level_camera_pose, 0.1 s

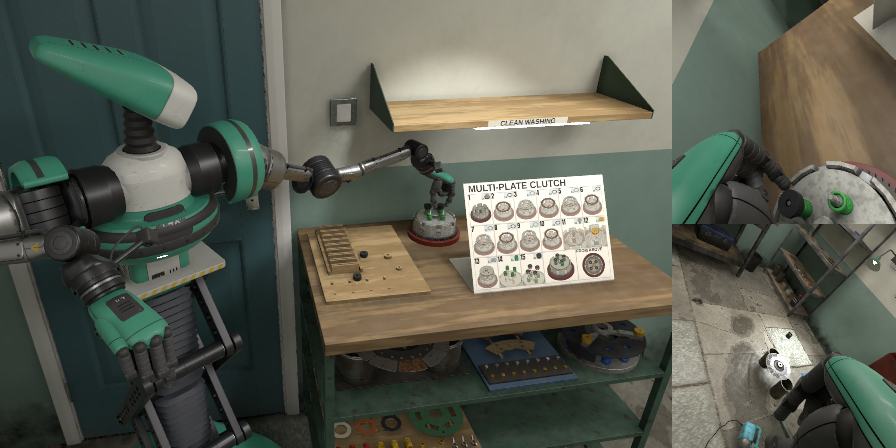R -252 523 567, 10 99 -9, 80 -13 -58, 5, tips 15 32 125, 16 61 126, 7 43 74, -10 40 66, -21 39 59. L 344 699 1560, -1 100 0, -92 -1 -39, 15, tips 15 -25 125, 15 -69 125, 7 -43 73, -10 -41 66, -21 -39 59. Base. Camera 801, 0 44 90, 100 0 0
R437631392510599491580487442005t500500500i500500500m500500500r500500500l500500500 L586675640499600500408499461015t500500500i500500500m500500500r500500500l500500500 B500500500

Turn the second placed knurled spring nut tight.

Ri501500500 L586675640499600500438499422015r500500501l500500499
